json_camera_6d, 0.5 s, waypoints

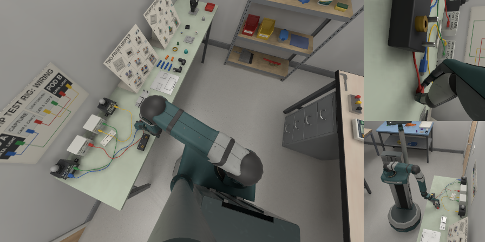R -297 1 946, -16 -42 89, -98 20 -8, 5, tips 15 33 124, 15 62 125, 7 44 67. Base. Camera 894, 0 -36 -93
{"arm": {"position": [-0.297, 0.001, 0.946], "rotation": [0.149, 0.884, 0.442, -0.975, 0.205, -0.081], "gripper": 0.005, "thumb": [0.015, 0.033, 0.124], "index": [0.015, 0.062, 0.125], "middle": [0.007, 0.044, 0.067]}, "base": [0.000, 0.000, 0.000]}

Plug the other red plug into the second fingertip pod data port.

{"arm": {"position": [-0.304, -0.007, 0.913], "rotation": [0.156, 0.887, 0.435, -0.974, 0.211, -0.081], "gripper": 0.000, "thumb": [0.018, 0.054, 0.117], "index": [0.019, 0.040, 0.117], "middle": [0.007, 0.045, 0.063]}, "base": [0.000, 0.000, 0.000]}
